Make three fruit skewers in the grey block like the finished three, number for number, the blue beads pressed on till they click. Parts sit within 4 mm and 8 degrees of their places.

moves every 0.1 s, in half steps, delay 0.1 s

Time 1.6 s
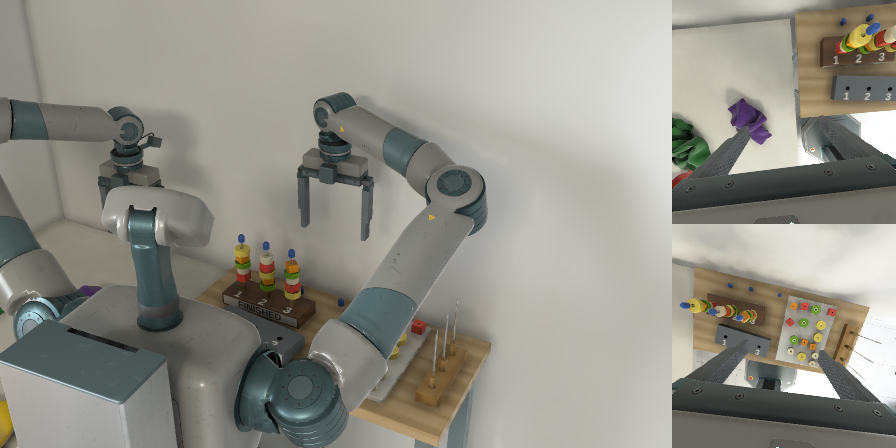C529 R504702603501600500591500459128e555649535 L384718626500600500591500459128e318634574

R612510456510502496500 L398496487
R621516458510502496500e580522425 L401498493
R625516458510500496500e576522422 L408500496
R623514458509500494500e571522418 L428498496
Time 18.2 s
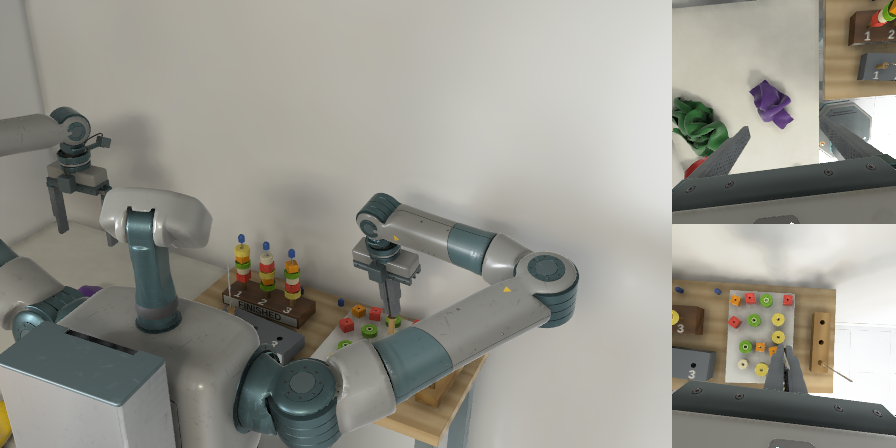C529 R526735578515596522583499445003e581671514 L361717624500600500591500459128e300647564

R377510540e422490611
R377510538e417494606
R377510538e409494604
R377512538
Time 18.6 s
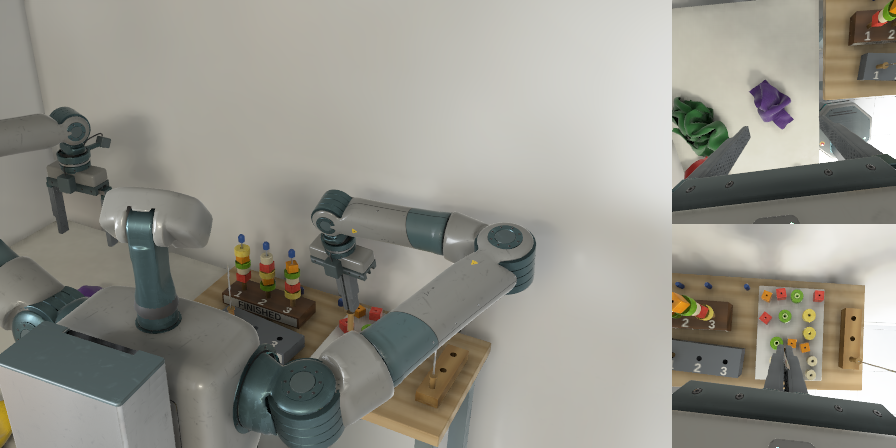C529 R502737587515597521583499445003e567669533 L361717624500600500591500459128e300647564

R377512538
R377512538
R375510540
R377510540
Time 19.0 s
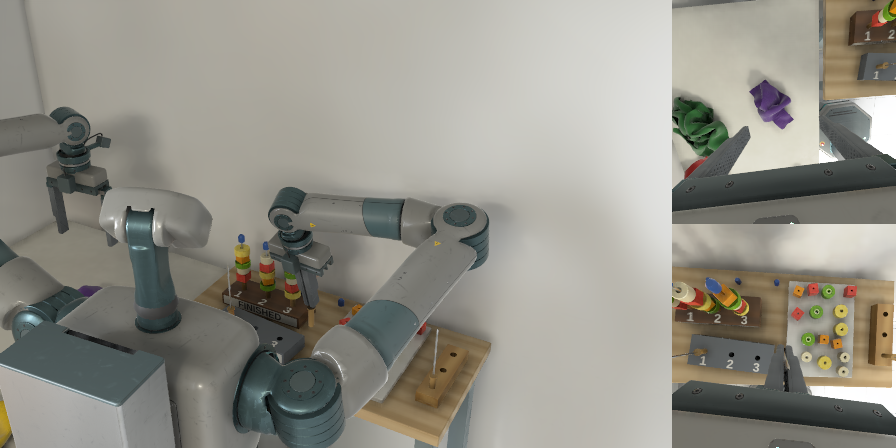C529 R480740594515597521583499445003e549669549 L361717624500600500591500459128e300647564

R381510537
R388508534
R411506526
R436504519e436500528
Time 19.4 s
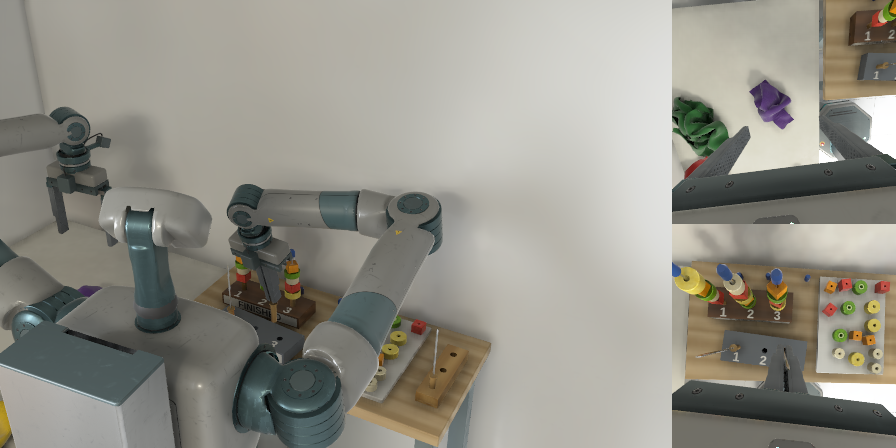C529 R461741600515597521583499445003e531670559 L360717624500600500591500459128e300647564

R465502510
hold
hold
hold
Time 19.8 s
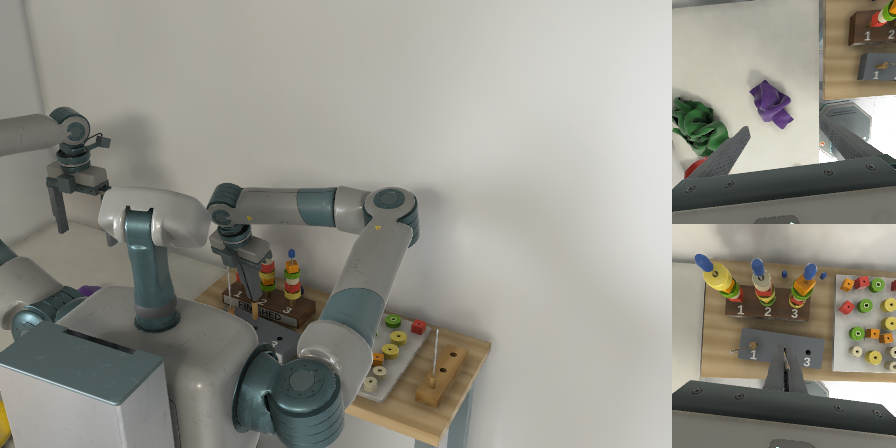C529 R456742602515597522583500445003e527670560 L361717624500600500591500459128e300647564

hold
R502512498
R500526498
R500532498
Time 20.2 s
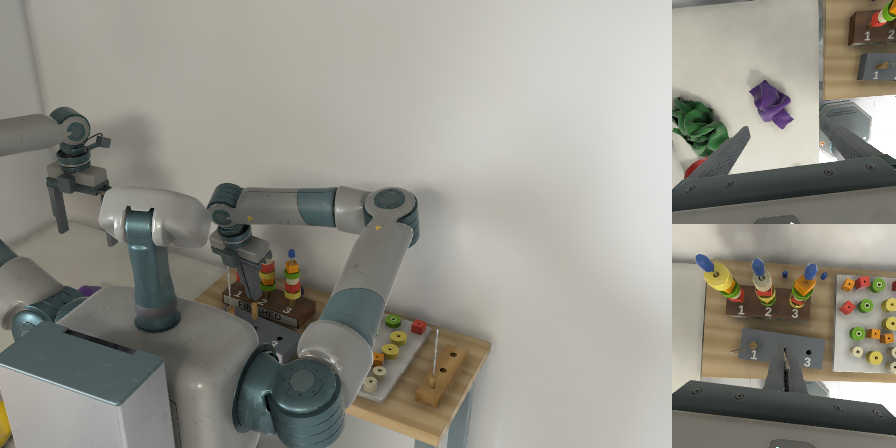C529 R456743602514597522583500445003e527671561 L361717623500600500591500459128e300647564

R500528498
R502526498
R502528498
R502528498
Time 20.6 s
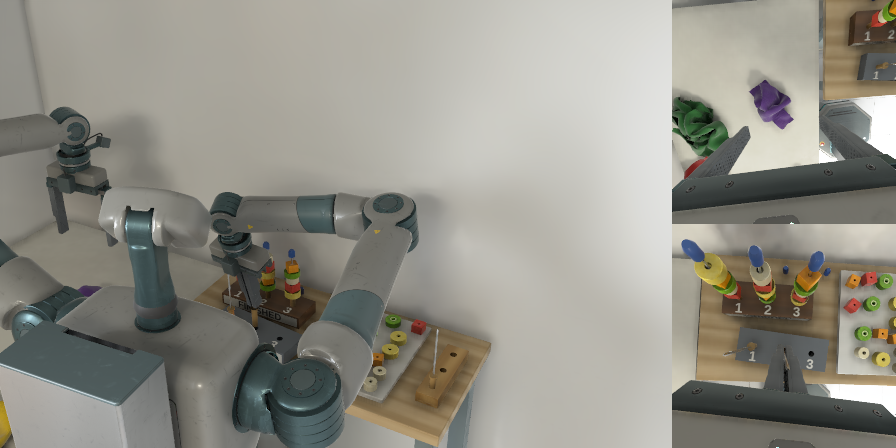C529 R456748602515597522583500445003e527674562 L361717624500600500591500459128e300647564

R502528498
R502524498
R502518498
hold
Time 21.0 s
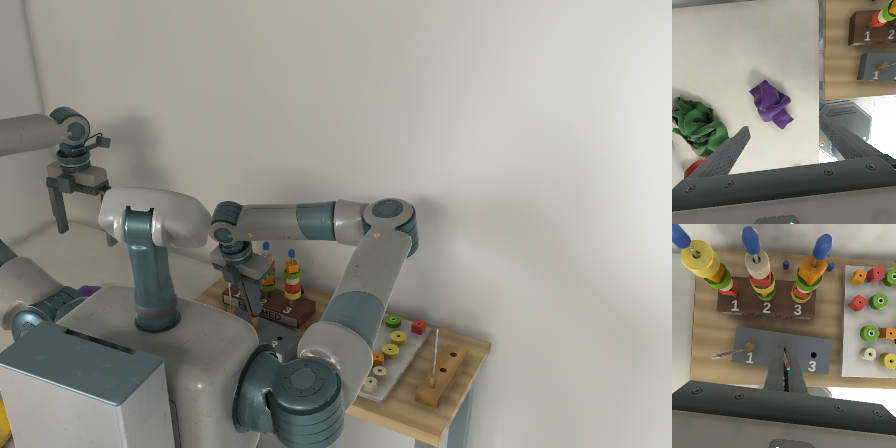C529 R456753602514597522583500445003e527677562 L361717624500600500591500459128e300647564

hold
R502500498
hold
hold
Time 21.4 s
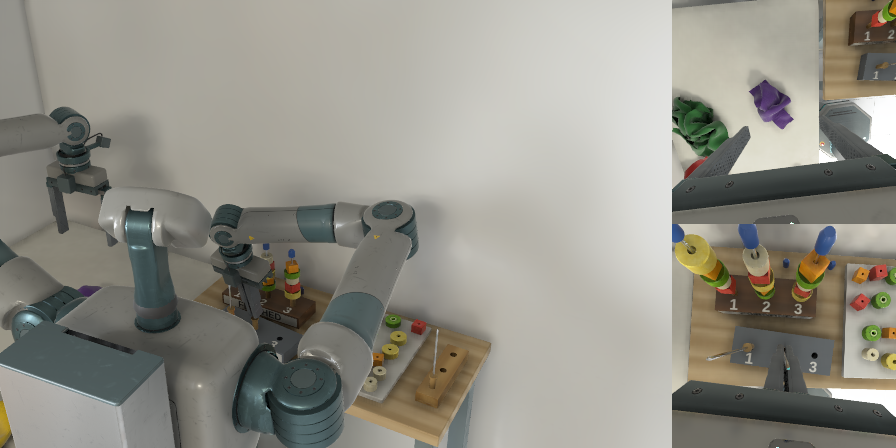C529 R456754602514597522583500445003e527678562 L361717623500600500591500459128e300647564

R502500498500500500527
hold
hold
hold
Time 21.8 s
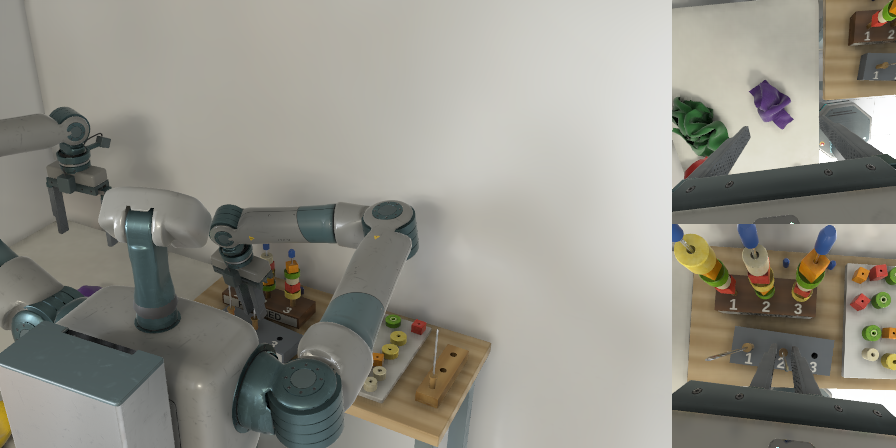C529 R456754602514597522583500445030e527678562 L361717624500600500591500459128e300647564

R499476496
R499438496
R500398498498500502500
R502372498
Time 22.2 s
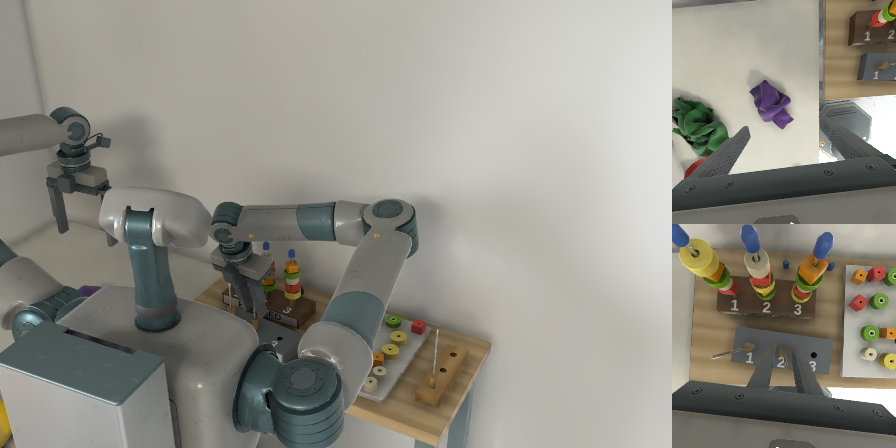C529 R456749602514597522583500445030e527673561 L361717624500600500591500459128e300647564

R504362497496500503500
R505358495496500503500
R524372486496500503500
R555398468496500503500
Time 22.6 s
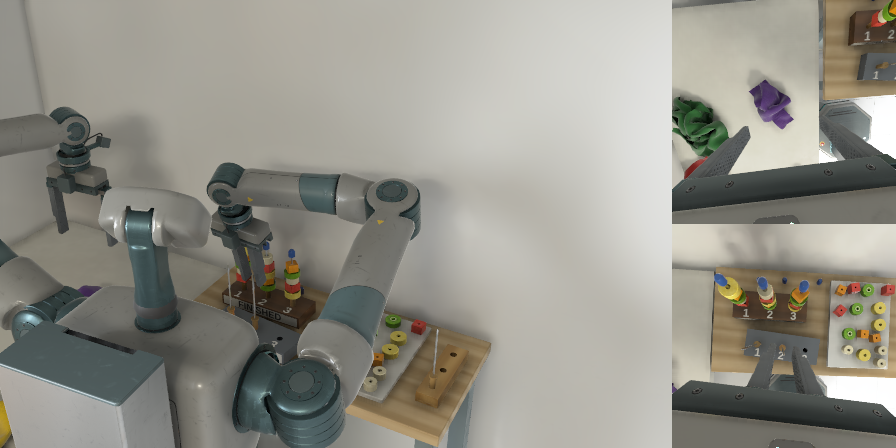C529 R457723602512597520583500445030e528660557 L361717624500600500591500459128e300647564

R589432452496502501500
R613460439496500501500
R625480435494500503500
R627490435e615508425
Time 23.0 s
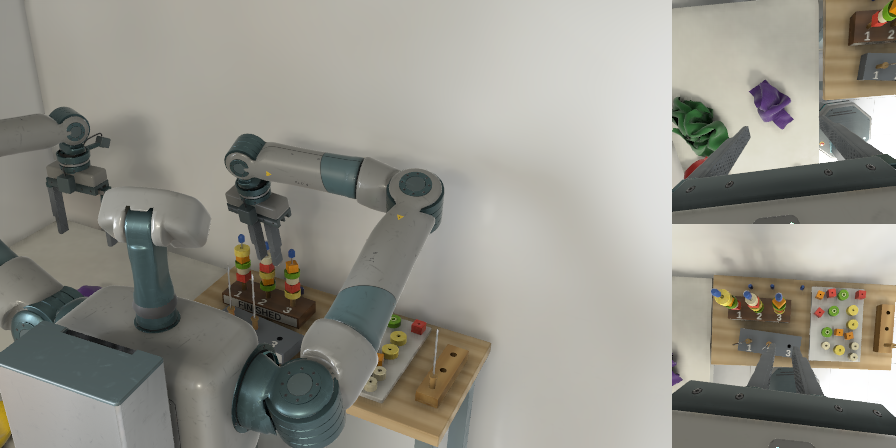C529 R471714595512598518583500445030e544657547 L361717623500600500591500459128e300647564

R626492433
R626492433496500501500
R626490433494500501500
R626492433
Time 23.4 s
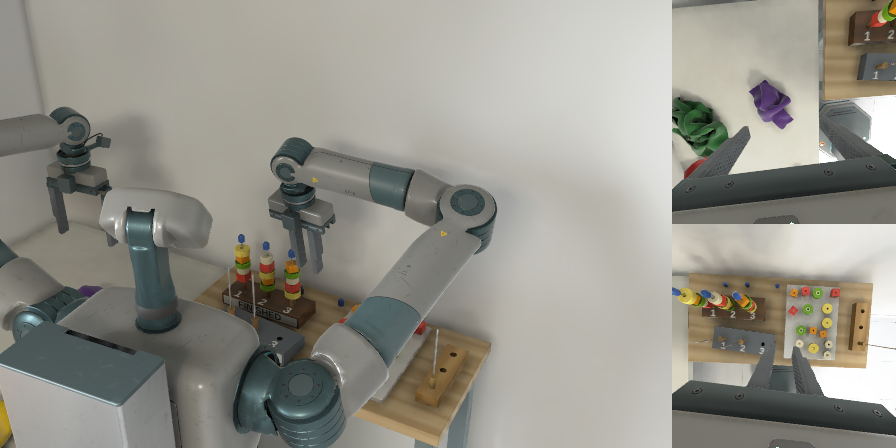C529 R493712584510598516583501445030e563659532 L361717623500600500591500459128e300647564

R626494433494502501500e592522398
R626494433494502501500e585522394
R626492433e578522389
R626490433496500503500
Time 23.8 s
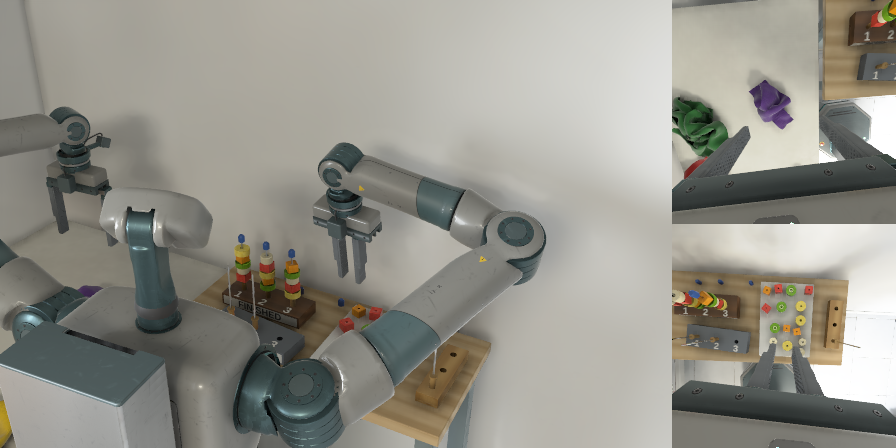C529 R515712573509599513583500445030e579663514 L361717624500600500591500459128e300647564

R626490433496500503500e564520377
R626492433e553510373
R625500435496500501500e544516381
R619514438496500501500e539532389
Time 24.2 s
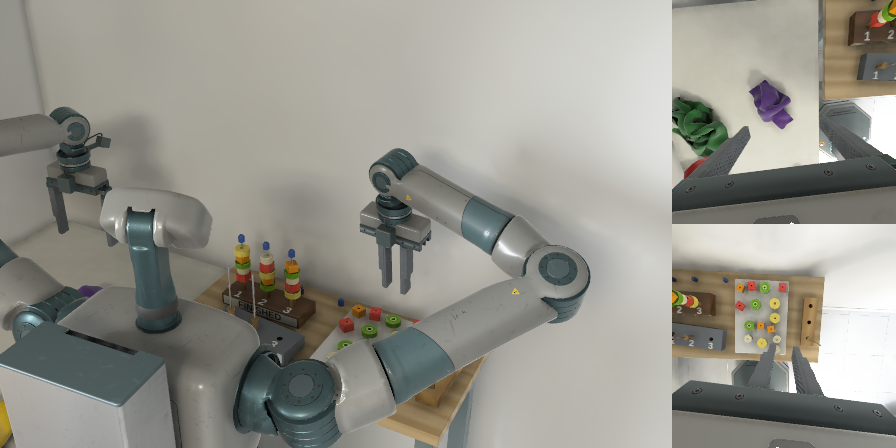C529 R536710562507599512583501445030e589666491 L361717623500600500591500459128e300647564

R596546448494500501500e532548415
R561586467e524556443
R525618483496500501500e517562473
R507630495496500501500e512560490
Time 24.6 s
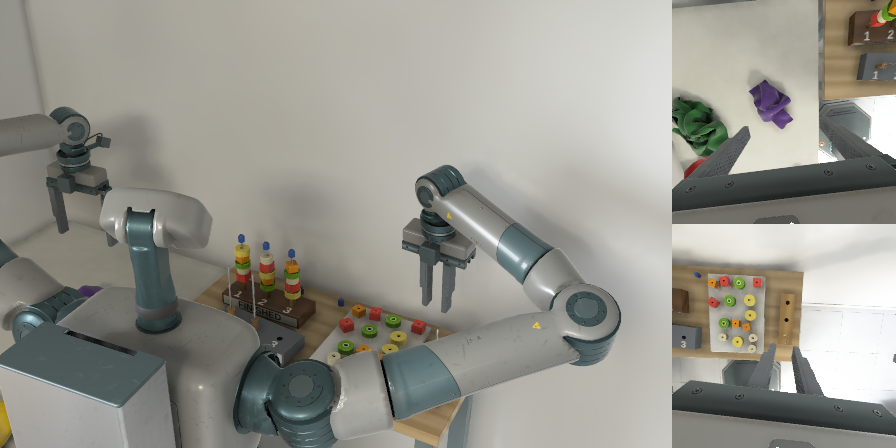C529 R552720554506599509583500445030e594675479 L361717623500600500591500459128e300647564

R500616498e508550499
R500590498
R497558496
hold
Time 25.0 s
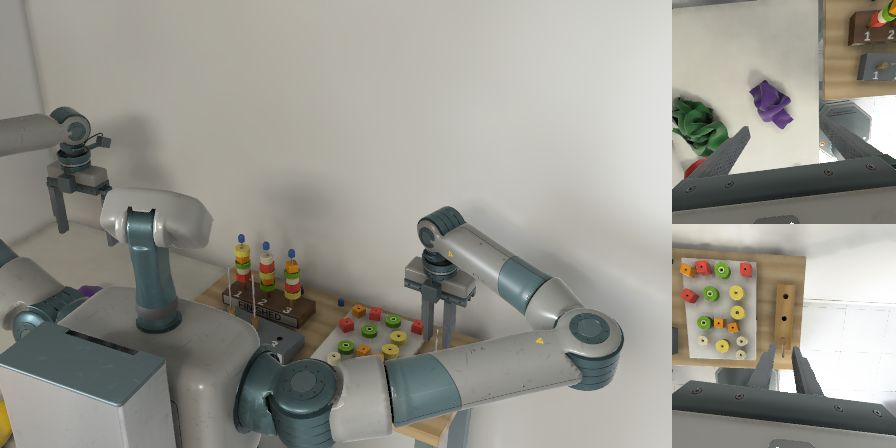C529 R552739554505600507583500445030e595683478 L361717624500600500591500459128e300647564

R500510498
hold
hold
R500498498
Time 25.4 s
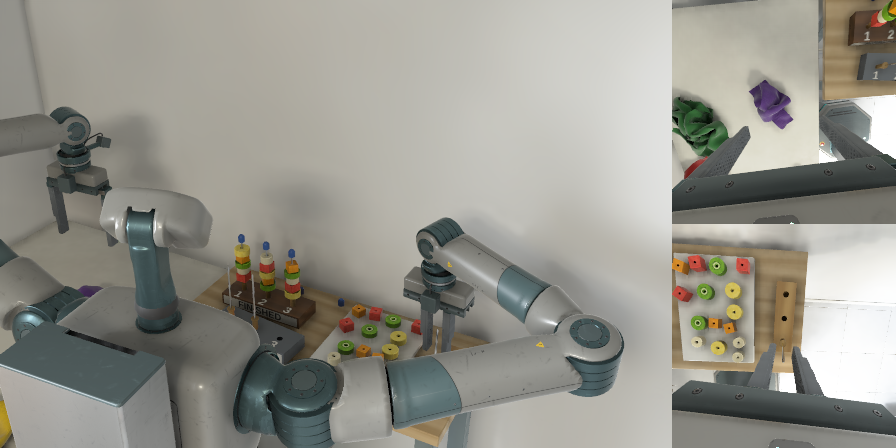C529 R552741554505600507583500445030e595683478 L361717623500600500591500459128e300647564

R500506498
R500522498
R499542496
R499558496
R500558498
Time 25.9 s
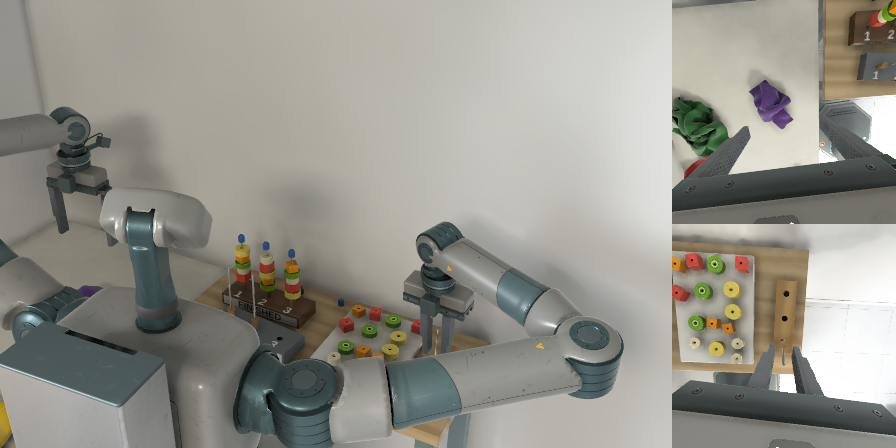C529 R552746554505600507583500445030e596686478 L361717623500600500591500459128e300647564

R500548498
R502530498
R500518498
R500508498
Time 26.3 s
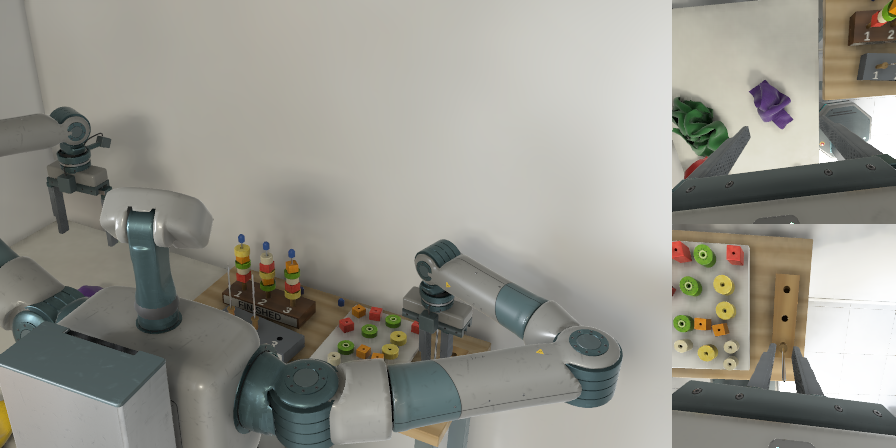C529 R552754554505600507583500445030e596689478 L361717623500600500591500459128e300647564

R500504498
hold
R500500498500500500470
hold
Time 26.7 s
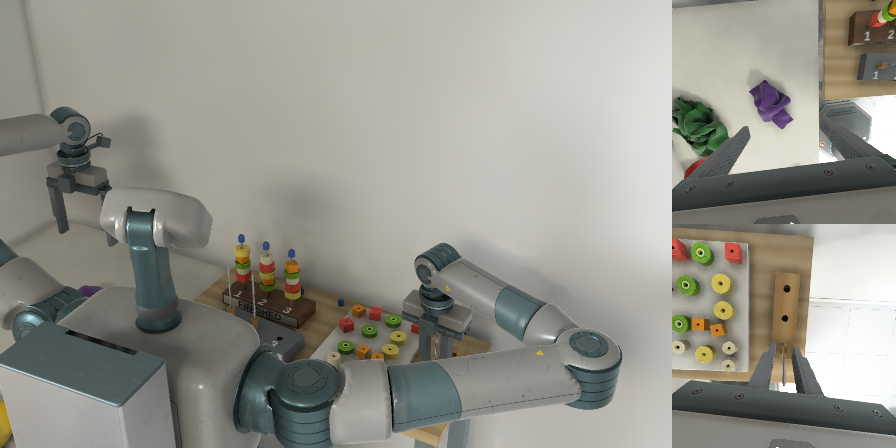C529 R552755554505600507583500445030e596690478 L361717623500600500591500459128e300647564

hold
hold
hold
hold
hold
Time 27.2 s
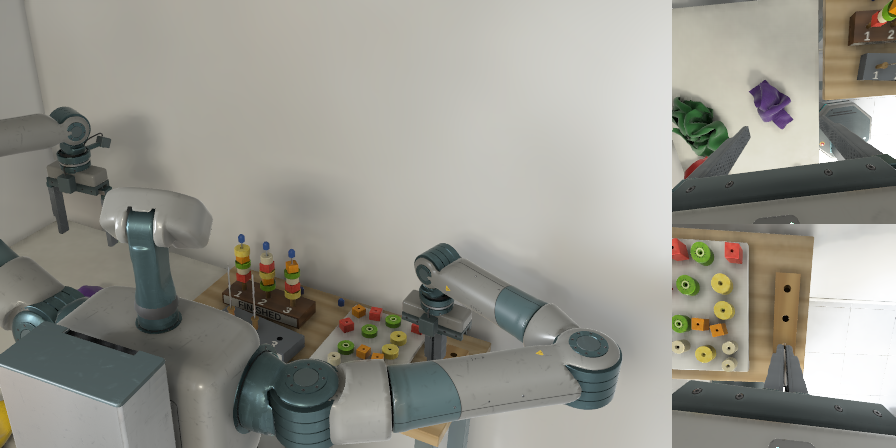C529 R552755553505600507583500445003e596690478 L361717623500600500591500459128e300647564

hold
R500460498
R498422500e497462505
R483390507e492446522
R462386515e486440545
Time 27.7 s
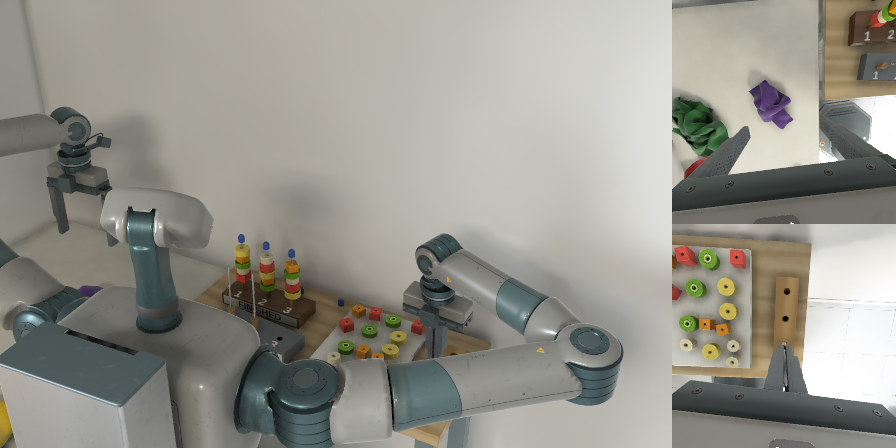C529 R551745554505600508583500445003e596685479 L361717623500600500591500459128e300647564

R428414531e479448577
R402448544e470460605
R385484551e460468621
R378502554
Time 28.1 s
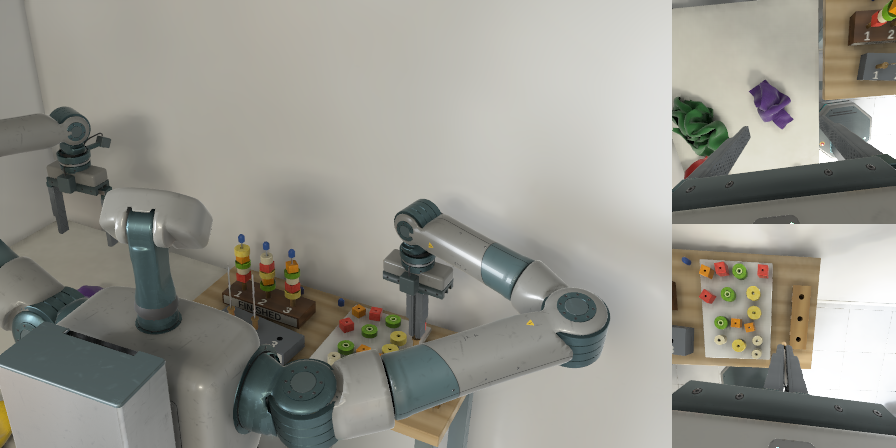C529 R537734561506600507583499445003e591677494 L361717623500600500591500459128e300647564

R376510554500500502500
R376514554
R378514554
R378514556e425490617
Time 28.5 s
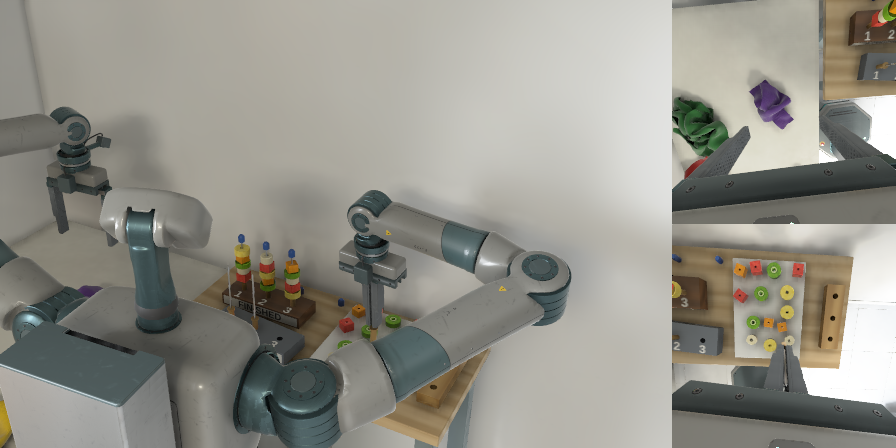C529 R516736571506600507583499445003e581675516 L361717624500600500591500459128e300647564

R378514554
R378514554
R378514554
R378514554
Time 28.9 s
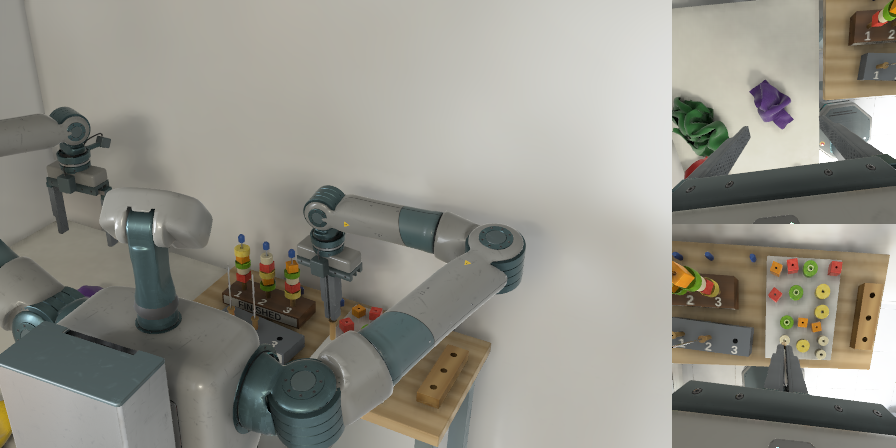C529 R494739580506600507583499444003e566673536 L361717624500600500591500459128e300647564

R382514553e402502588
R389512550e402502578
R412510540e421502559
R436506528e440504541
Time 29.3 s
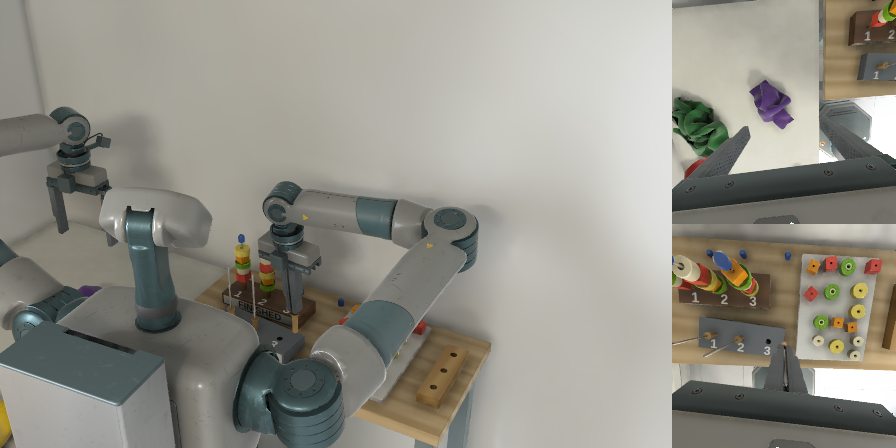C529 R475741590506600507583499445003e549673550 L360717624500600500591500459128e300647564

R464502514
hold
hold
hold
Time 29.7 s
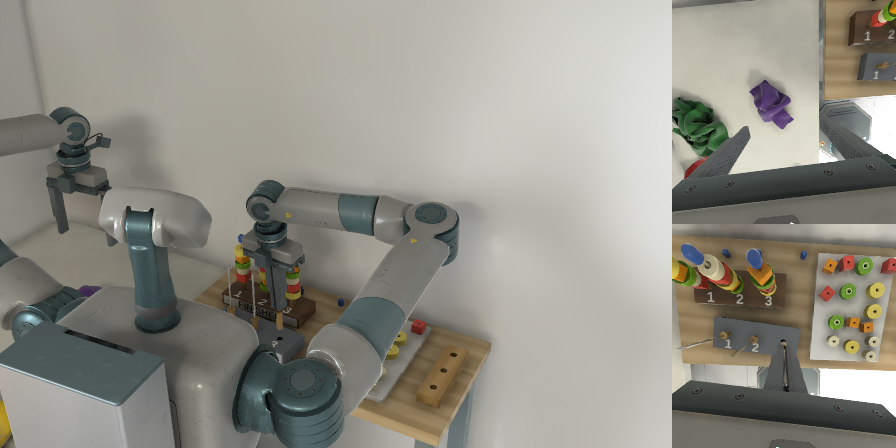C529 R470742592505600507583500445003e545673553 L361717623500600500591500459128e300647564

hold
R502514498
R500526498
R500532498
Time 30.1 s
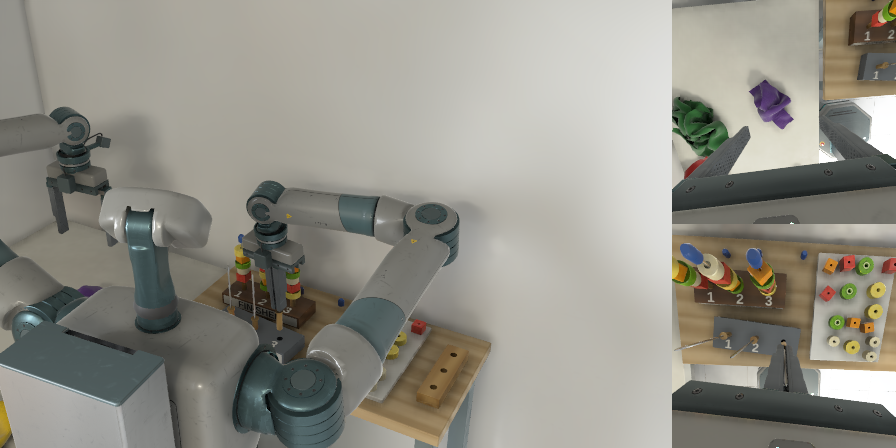C529 R470744592505600507583500445003e545675553 L361717623500600500591500459128e300647564

R500528498
R502526498
R502528498
R502530498
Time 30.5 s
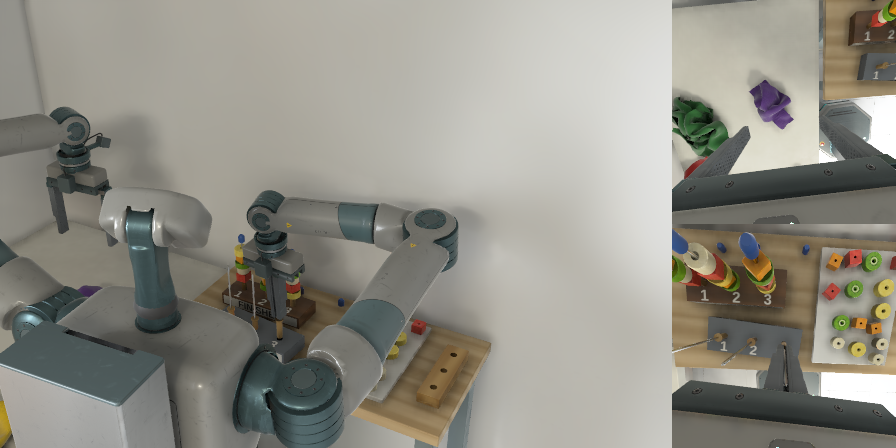C529 R470749592505600507583500445003e545678553 L361717624500600500591500459128e300647564

R501530496
R502524498
R500516498
R500508498
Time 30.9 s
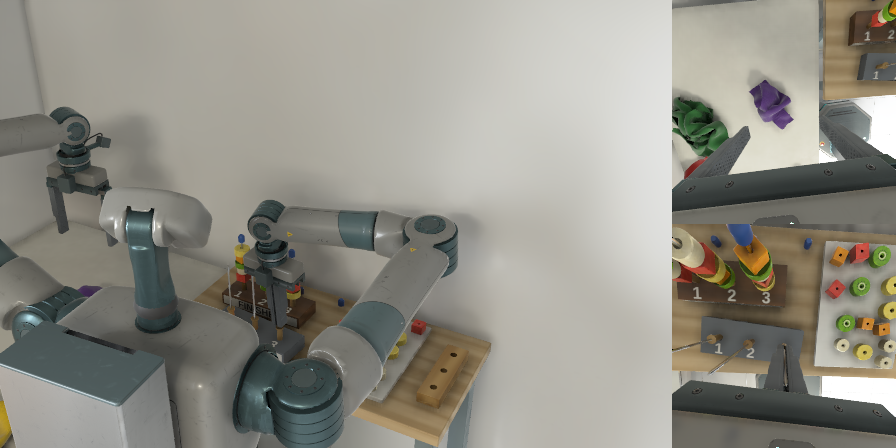C529 R470754592505600507583500445003e545681554 L361717624500600500591500459128e300647564

hold
hold
R502500498500500500527
hold
hold
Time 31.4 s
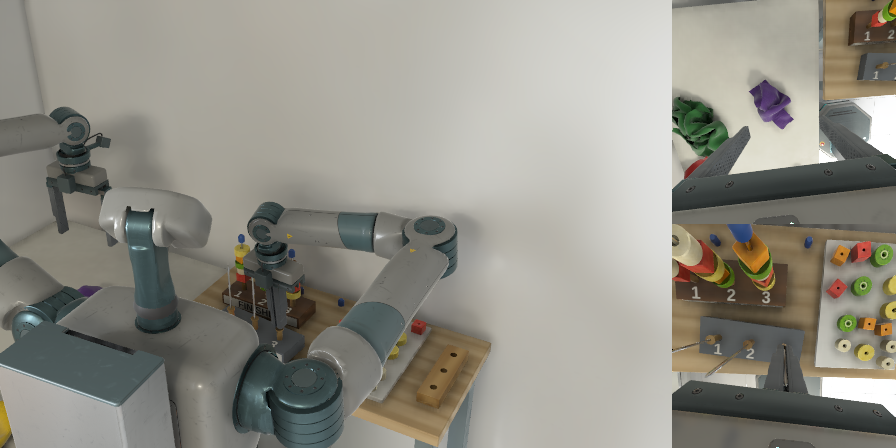C529 R470754592505600507583500445026e545681554 L361717623500600500591500459128e300647564

hold
R499490496
R499458496500504500500
R502420498502508500500
